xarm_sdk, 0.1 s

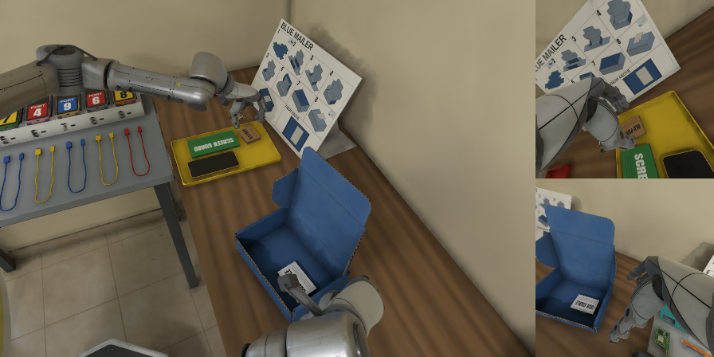R 601 -230 189, -1 42 -91, 100 0 -1, 74, tips 9 -10 133, 16 112 134, 7 47 80, -11 44 71. L 761 387 95, 0 3 -100, -100 -2 0, 58, tips 12 -14 134, 26 -88 135, 7 -88 135, -11 -43 71. Base. Camera 372 -407 795, 34 59 -74, 86 -50 -1
right.set_servo_cartesian([600.6, -229.6, 189.0, -179.1, -24.8, 89.5])
right.set_gripper_position(603)
right.move_thumb(8.7, -10.2, 133.0)
right.move_index(16.0, 112.3, 134.0)
right.move_middle(6.6, 46.9, 80.3)
right.move_ring(-10.7, 43.6, 71.1)
left.set_servo_cartesian([760.7, 386.6, 94.7, -179.8, 1.8, -88.6])
left.set_gripper_position(476)
left.move_thumb(12.5, -13.6, 134.2)
left.move_index(25.8, -87.8, 135.5)
left.move_middle(7.1, -87.9, 135.4)
left.move_ring(-10.8, -43.3, 71.4)
base.move(0.0, 0.0, 0.0)

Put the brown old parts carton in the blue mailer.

right.set_servo_cartesian([600.6, -230.0, 188.8, -179.0, -24.9, 89.5])
right.move_thumb(9.0, -10.3, 133.2)
right.move_index(16.3, 111.7, 134.3)
right.move_middle(6.6, 46.9, 80.1)
right.move_ring(-10.7, 43.6, 70.5)
left.set_servo_cartesian([779.6, 408.1, 92.4, -179.2, 1.9, -89.3])
left.set_gripper_position(477)
left.move_thumb(12.3, -13.5, 134.2)
left.move_index(25.9, -87.9, 135.5)
left.move_middle(7.1, -88.1, 135.4)
left.move_ring(-10.8, -43.0, 71.6)
